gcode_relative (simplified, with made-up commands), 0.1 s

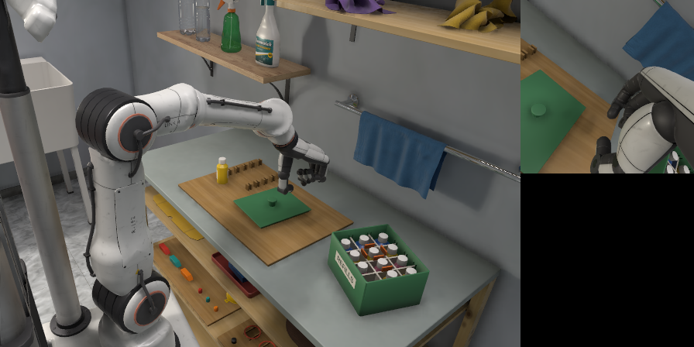R 579 196 144, 1 -1 -100, 98 20 1, 20, tips 24 38 155, 24 96 157, 9 62 105, -14 57 93, -30 55 84. Base. Camera -40 -658 787, 44 75 -50, 88 -48 4

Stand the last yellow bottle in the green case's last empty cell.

G91 G1 X-6.3 Y22.6 Z-0.2 A0.1 B0.0 C-1.4 S19.9
